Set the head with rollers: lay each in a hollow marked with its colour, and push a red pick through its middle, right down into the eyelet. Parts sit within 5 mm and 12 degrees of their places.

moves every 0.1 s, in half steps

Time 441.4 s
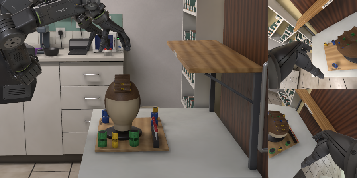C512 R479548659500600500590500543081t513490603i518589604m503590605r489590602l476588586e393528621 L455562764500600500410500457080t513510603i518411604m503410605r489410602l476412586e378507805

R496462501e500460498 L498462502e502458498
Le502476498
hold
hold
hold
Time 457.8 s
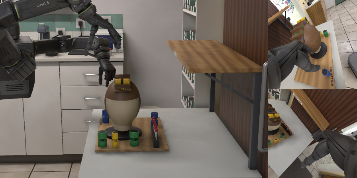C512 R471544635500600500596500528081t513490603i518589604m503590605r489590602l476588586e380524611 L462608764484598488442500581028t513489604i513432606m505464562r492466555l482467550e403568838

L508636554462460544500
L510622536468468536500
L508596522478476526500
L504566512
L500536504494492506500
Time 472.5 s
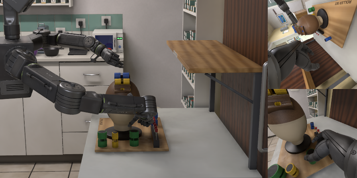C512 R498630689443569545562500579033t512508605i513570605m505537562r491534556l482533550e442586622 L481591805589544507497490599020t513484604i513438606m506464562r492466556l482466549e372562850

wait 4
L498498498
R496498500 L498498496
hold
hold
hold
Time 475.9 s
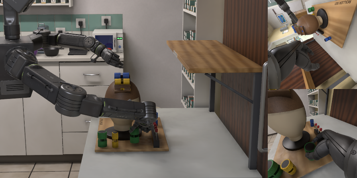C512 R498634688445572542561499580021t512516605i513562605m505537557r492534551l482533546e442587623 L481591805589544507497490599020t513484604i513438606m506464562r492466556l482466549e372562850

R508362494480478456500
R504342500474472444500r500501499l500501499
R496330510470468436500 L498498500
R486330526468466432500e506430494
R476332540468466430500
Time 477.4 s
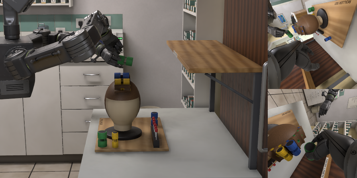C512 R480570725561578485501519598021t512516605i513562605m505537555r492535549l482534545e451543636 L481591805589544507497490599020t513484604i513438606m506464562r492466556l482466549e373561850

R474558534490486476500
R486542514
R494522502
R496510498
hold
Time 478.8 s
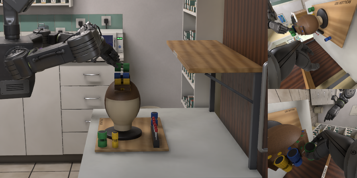C512 R478578729570570486497523597021t513516605i513562605m505537555r492535549l482534545e453544639 L481591805589544507497490599020t513484604i513438606m506464562r492466556l482466549e373561850

hold
R498506498498500498500
R496512496496500496500
R494522496496498494500
R492526494496498494500
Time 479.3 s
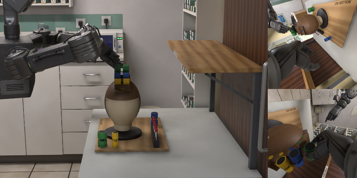C512 R477580729571569485497525597021t514516604i513562605m505537555r492535549l482534545e453545639 L481591805589544507497490599020t513484604i513438606m506464562r492466556l482466549e373561850

R494524494496498494500t499506499
R496518496
R498512496
R498506498
hold
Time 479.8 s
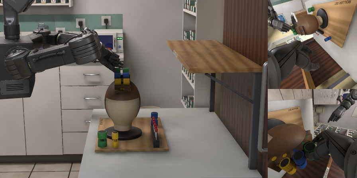C512 R477584728573567484497527596021t513516604i513562605m505537555r492535549l482534545e454546639 L481591805589544507497490599020t513484604i513438606m506464562r492466556l482466549e373561850

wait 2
Rt500503500i500497500
R498500498t501500500i500499500
Rt500499500i500501500
Rt500498500i500502500
hold
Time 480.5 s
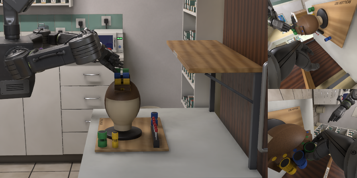C512 R477584728573567484497527596023t513515605i513564605m505537555r492535549l482534545e454547639 L481591805589544507497490599020t513484604i513438606m506464562r492466556l482466549e373561850

R498496498
R498486500t500499500
R498474502t500499500
R498464506m500500503r500499502l500500501
R498460506m500500505r500499504
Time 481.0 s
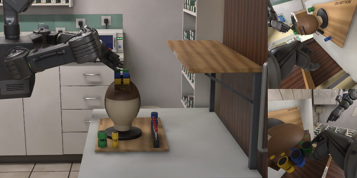C512 R477581728573567484497527596025t513513605i513565606m505537556r492535549l482534545e454545640 L481591805589544507497490599020t513484604i513438606m506464562r492466556l482466549e373561850

R498468506i500501500m500500505
Rm500500504r500500503l500500501
Rl500500501
R498498498r500500502l500500501
Rl500500501
Rl500500501
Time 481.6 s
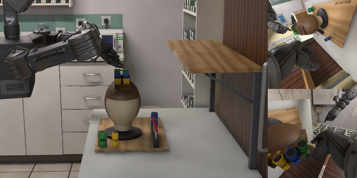C512 R477577729573567484497527596025t513513605i513565605m505537562r492534555l482534547e454543641 L481591805589544507497490599020t513484604i513438606m506464562r492466556l482466549e373561850

R496494496500502502500t500495500i500505500l500500501e496492498
R494484494502502506500l501499503
R488474480504504514500
R480464456506506528500t500498500e470484458
R472470426508508542500e454492430
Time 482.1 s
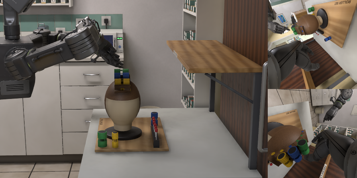C512 R475573725566574484497524597032t513509605i513570605m505537562r492534555l482533550e451542638 L481591806589544507497490599020t513484604i513438606m506464562r492466556l482466549e373562850

R466484394512510556500e440516406
R466518374514512566500
R470552364514514572500
R476586368514514576500
R482614380514514576500
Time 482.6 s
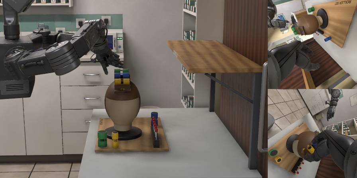C512 R468579704530594487496515599033t513508605i513570605m505537562r492534555l482533550e438551618 L481591805589544507497490599020t513484604i513438606m506464562r492466556l482466549e373561850

R486634396514514576500
R490648414514516576500
R494656436512514576500
R498660458512514572500
R502652478510512564500
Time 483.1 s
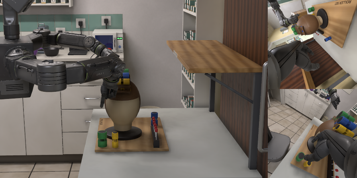C512 R465612687472596498501503600033t513508605i513570605m505537562r492534555l482533550e430565609 L481591805589544507497490599020t513484604i513438606m506464562r492466556l482466549e373561850

R502634492508510550500
R502604500506508534500
R500568502504506520500e524516518
R498538502
hold
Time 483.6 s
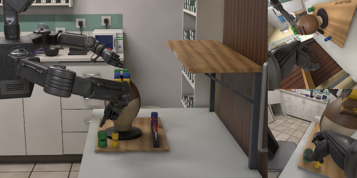C512 R465629687453588503506500600033t513508605i513570605m505537562r492534555l482533550e435570613 L481591805589544507497490599020t513484604i513438606m506464562r492466556l482466549e373561850

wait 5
R498498502
hold
hold
hold
hold
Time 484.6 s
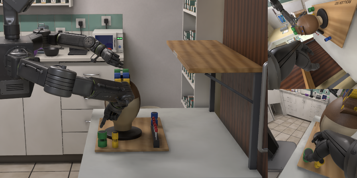C512 R465629687453588503506500600033t513508605i513570605m505537562r492534555l482533550e436570613 L481591805589544507497490599020t513484604i513438606m506464562r492466556l482466549e373561850

R498510500
R498524500
R498540500
R498550500
R498546500
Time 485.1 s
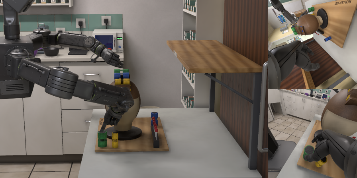C512 R465635687453588503506500600033t513508605i513570605m505537562r492534555l482533550e437571614 L481591805589544507497490599020t513484604i513438606m506464562r492466556l482466549e373561850

R498536500
hold
hold
R498502500
hold
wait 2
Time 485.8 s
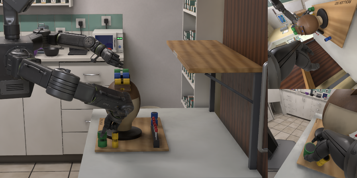C512 R465639688453588503506500600033t513508605i513570605m505537562r492534555l482533550e438573615 L481591805589544507497490599020t513484604i513438606m506464562r492466556l482466549e373561850

Rt500506500i500495500
R498500500t500511500i500489500
R498502500t500503500i500497500
Rt500507499i500493499m500500498r500500498l500500498
Rt500501499i500497499m500500501r500499500l500499500
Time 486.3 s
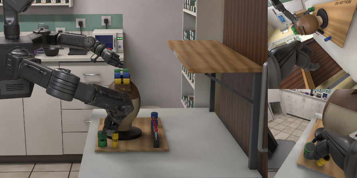C512 R465639688453588503506500600022t513516604i513563605m505537561r492534554l482533549e438573615 L481591805589544507497490599020t513484604i513438606m506464562r492466556l482466549e373561850

R498496500t500506499i500492499m500500499r500500499l500500499
R498490500m500500497r500500498l500500498
R496478500t501506499m500500497
R488456498498498496500t501507499i501493499m500500497r500500498
R476428498496496490500m500500497r500500498l501500498
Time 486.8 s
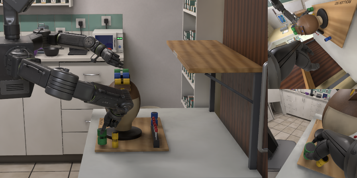C512 R465635688454589502506500600021t513515604i512561605m505537558r492534552l482533547e437572615 L481591805589544507497490599020t513484604i513438606m506464562r492466556l482466549e373561850

R458394502492490478500r500500498
R444370510488486468500
R436354528482480456500
R438348546478476446500t500507499m500501499r500501499l500501499e496448500
R446350568474474440500
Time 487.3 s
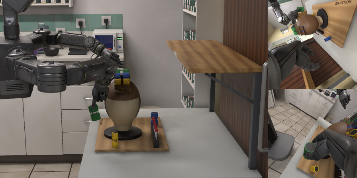C512 R455609692480597489495511599021t513515604i513561605m505537556r492534550l482533545e430565609 L481591805589544507497490599020t513484604i513438606m506464562r492466556l482466549e373561850

R456354586474472436500
R466362604474472436500e586394590
R476370616476472436500e582360620
R486382626476472436500e556324644
R498392632476472436500e520306658
